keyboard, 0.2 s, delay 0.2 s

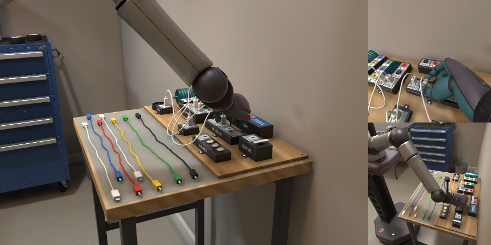R 105 317 899, -22 75 62, 92 -4 39, 8, tips 18 32 123, 17 65 126, 7 44 64, -10 42 57, -22 41 52. Base. Camera 1190, -1 34 94, 100 2 0

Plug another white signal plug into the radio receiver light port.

> d3 r8 s5 z3 middle 0 -1 3 ring 0 1 1 little -1 1 1
